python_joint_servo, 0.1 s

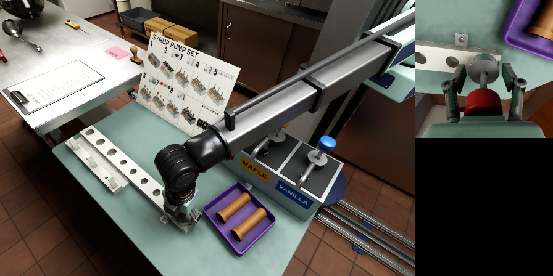R joints 88 82 229 229 0 -82 -27, 83 -910 39, 0 0 -100, 87 49 0, 64. Torso joints 705. Base. Camera 323 -987 634, -57 35 -75, 50 86 2
arm.servo_j([1.536, 1.439, 0.229, 0.229, 0.004, -1.437, -0.478])
arm.gripper.move(0.064)
torso.move(0.705)
base.move(0.000, 0.000, 0.000)

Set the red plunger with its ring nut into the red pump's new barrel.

arm.gripper.move(0.040)
